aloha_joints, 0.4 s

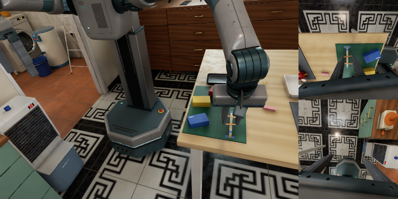R joints 106 1 -90 66 -76 97 -113, 648 85 1060, 0 0 -100, 0 -100 0, 128. L joints -60 118 13 57 130 -76 -12, 456 757 829, -29 -7 -96, 23 -97 0, 31. Torso joints 640. Camera 946 771 1302, -67 -43 -61, -43 89 -16
[-1.054, 2.057, 0.233, 0.999, 2.261, -1.332, -0.206, 0.24, 1.850, 0.012, -1.565, 1.161, -1.318, 1.687, -1.978, 1.00, 0.640]

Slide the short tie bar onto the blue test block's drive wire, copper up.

[-0.855, 2.044, 0.149, 1.276, 2.205, -1.287, 0.096, 0.00, 1.850, 0.011, -1.566, 1.160, -1.319, 1.687, -1.978, 1.00, 0.640]
